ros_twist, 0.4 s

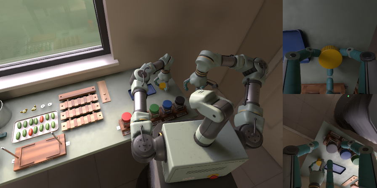R 371 -117 208, 0 0 -100, -25 97 0, 66, tips 0 -41 144, 35 21 144, -36 21 144. L 603 -4 28, 0 0 -100, 67 -74 0, 52, tips 0 35 140, 29 -16 136, -29 -16 136. Base. Camera -214 261 929, 64 -8 -76, -11 -99 1

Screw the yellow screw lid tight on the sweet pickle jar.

right_twist: {linear: {x: 0.000, y: -0.001, z: 0.000}, angular: {x: 0.00, y: 0.00, z: 0.00}}
right_gripper: {position: 0.067}
right_thumb: {thumb_x: 0.000, thumb_y: 0.000, thumb_z: 0.000}
right_index: {index_x: 0.000, index_y: 0.000, index_z: 0.000}
right_middle: {middle_x: 0.000, middle_y: 0.000, middle_z: 0.000}
left_twist: {linear: {x: -0.101, y: 0.074, z: 0.097}, angular: {x: 0.01, y: 0.00, z: 1.08}}
left_gripper: {position: 0.037}
left_thumb: {thumb_x: 0.000, thumb_y: 0.000, thumb_z: -0.003}
left_index: {index_x: 0.000, index_y: 0.000, index_z: 0.000}
left_middle: {middle_x: 0.000, middle_y: 0.000, middle_z: 0.000}
cmd_vel: {linear: {x: 0.000, y: 0.000}, angular: {z: 0.000}}
